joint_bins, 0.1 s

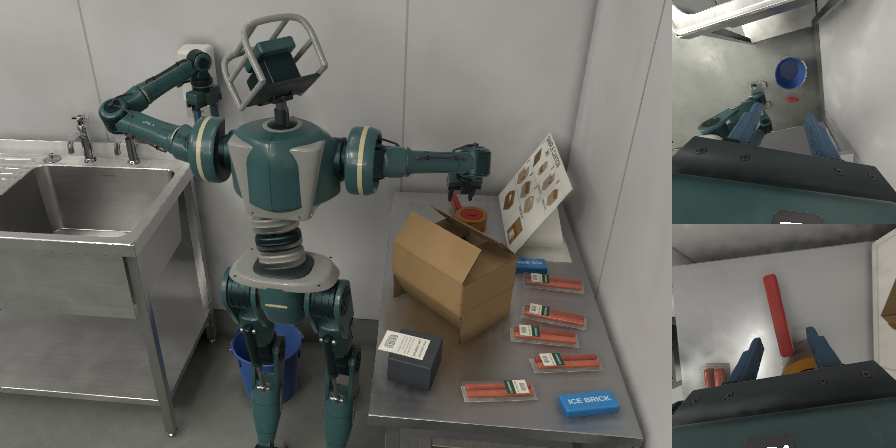R joints 72 63 -96 70 -86 41 -9, 561 -461 76, 42 10 -90, 24 -97 0, 60. L joints 129 77 -102 117 110 -109 -69, 340 350 382, -1 -1 -100, 93 -37 0, 60. Torso joints 461. Base. Camera -1473 -481 1174, 84 19 -52, 21 -98 -2

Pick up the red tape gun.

122 124 128 122 130 123 125 140 128 128 128 128 128 128 128 139 128 128 128 128
